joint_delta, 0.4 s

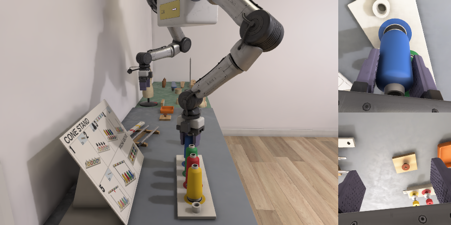R joints -48 23 -1 132 15 -82 51, 110 -300 211, 0 0 -100, -57 -82 0, 94. L joints 1 62 -67 106 29 -49 88, 186 362 108, 0 -1 -100, -49 87 0, 42. Torso joints 676. Base. Camera 659 1133 497, -43 -86 -29, -89 45 -1

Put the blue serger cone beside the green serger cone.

R500500500500501500500500 L500478498463497514490496 B500500500
